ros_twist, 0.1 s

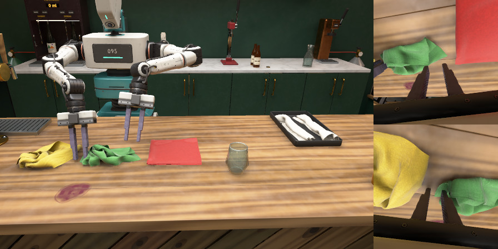R 690 1 939, 38 10 -92, -9 99 7, 27. L 656 192 1001, 46 -9 -88, -4 99 -12, 34. Base. Camera 1569 420 1463, -91 -2 -40, -3 100 1

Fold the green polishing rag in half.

right_twist: {linear: {x: 0.000, y: 0.010, z: -0.002}, angular: {x: -0.04, y: 0.00, z: 0.00}}
right_gripper: {position: 0.022}
left_twist: {linear: {x: 0.000, y: 0.000, z: 0.000}, angular: {x: 0.00, y: 0.00, z: 0.00}}
left_gripper: {position: 0.034}
cmd_vel: {linear: {x: 0.000, y: 0.000}, angular: {z: 0.00}}
